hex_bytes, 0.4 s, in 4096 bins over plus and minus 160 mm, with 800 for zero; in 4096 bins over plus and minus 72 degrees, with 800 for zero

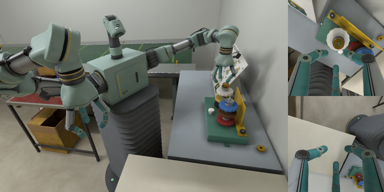R -191 332 383, 0 100 0, 45 0 89, 52, tips 0 -34 146, 30 17 146, -29 17 146. L 383 486 861, 0 100 0, 77 0 -64, 47, tips 0 31 147, 28 -16 146, -27 -16 146. Base. Camera 736, -5 54 84, 100 10 0

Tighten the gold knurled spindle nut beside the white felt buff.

800800800800800800A3680080080080080080080080080083C8407CB802801512AB3800800800800800800800800800800800800
